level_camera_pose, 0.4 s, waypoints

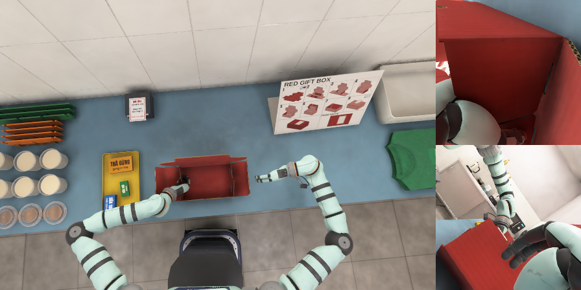R 185 1079 93, -59 81 0, -79 -57 -25, 44, tips 13 11 104, 18 67 105, 3 67 105. L -168 1163 96, -13 74 66, -99 -7 -12, 0, tips 13 -33 104, 18 -45 105, 3 -44 106. Base. Camera 1990, 0 98 21, 100 0 0
R546770273441581500421443475044t500500500i500500500m500500500 L458791274487574566401493488000t500500500i500500500m500500500 B500500500

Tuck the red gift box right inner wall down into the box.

R543774274440580499423441475044 Lt505475487i499514494m501512492
